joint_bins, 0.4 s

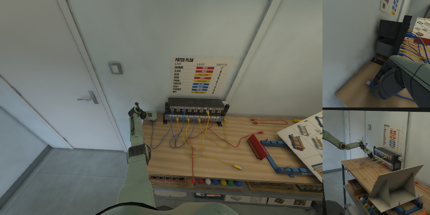R joints 28 44 48 -42 -75 111, 681 -480 19, 37 -26 -89, -58 -82 0, 0, tips 21 41 149, 22 69 150, 8 52 83, -14 48 73. Torso joints 644. Base. Head -43 41. Camera 92 -57 782, 55 -51 -66, -68 -74 0

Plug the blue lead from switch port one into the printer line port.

130 119 174 133 100 108 0 126 115 136 125 140 136 128 128 124 128 130 125 128 128 128 128 128 128
